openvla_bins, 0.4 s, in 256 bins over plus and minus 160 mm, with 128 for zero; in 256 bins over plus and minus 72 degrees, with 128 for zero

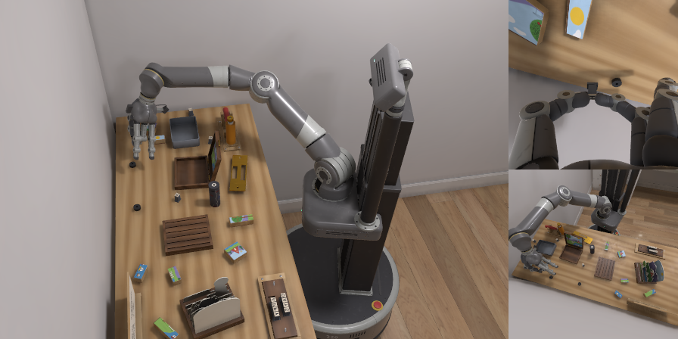R -463 -121 2028, -38 76 54, 46 65 -60, 8, tips 0 -18 158, 30 114 166, 0 13 160, -30 111 168. Base. Camera 1433, 1 -71 -71

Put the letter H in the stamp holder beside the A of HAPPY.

149 157 62 139 111 136 0 128 128 128 128 128 128 128 128 128 128 128 128 128 128 128
